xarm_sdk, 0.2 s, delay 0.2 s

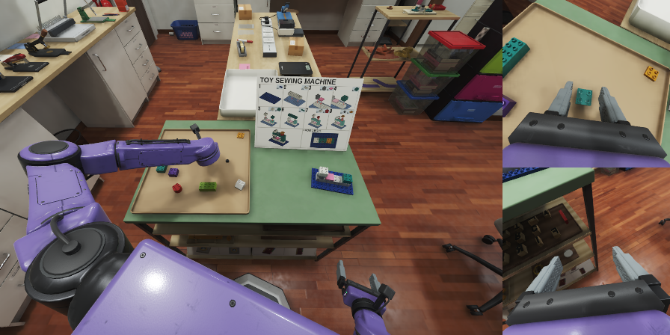R 336 -260 719, 82 0 -57, 0 -100 0, 94. L 527 407 832, 52 44 -73, 65 -76 0, 50. Base. Head 23 54. Camera 117 29 1432, 54 23 -81, 39 -92 0
right.set_servo_cartesian([335.5, -259.7, 719.3, 179.9, -55.0, 0.0])
right.set_gripper_position(850)
left.set_servo_cartesian([527.4, 406.9, 832.4, 179.8, -42.9, 40.8])
left.set_gripper_position(449)
base.move(0.0, 0.0, 0.0)
head.move(23.0, 53.7)

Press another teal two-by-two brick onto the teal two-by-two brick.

right.set_servo_cartesian([335.6, -259.8, 719.1, 179.9, -55.0, 0.0])
left.set_servo_cartesian([528.9, 407.6, 807.1, 179.9, -43.0, 41.5])
